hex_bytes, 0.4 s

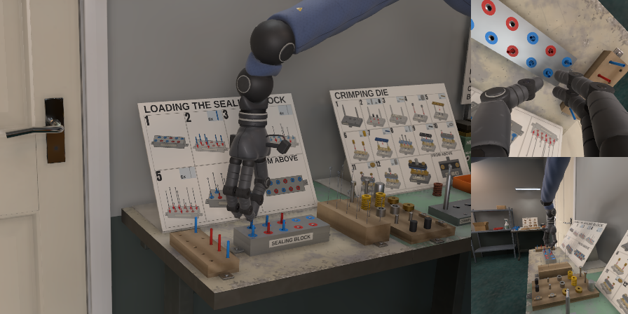R 43 479 1350, -2 100 -8, -51 -8 -85, 16, tips 0 -22 177, 15 17 178, -15 16 178. Base. Camera 559, 1 26 96, 100 -3 0

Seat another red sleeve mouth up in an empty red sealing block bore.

6B2B927D9800800800EA18008147FE800800800800800800800800800
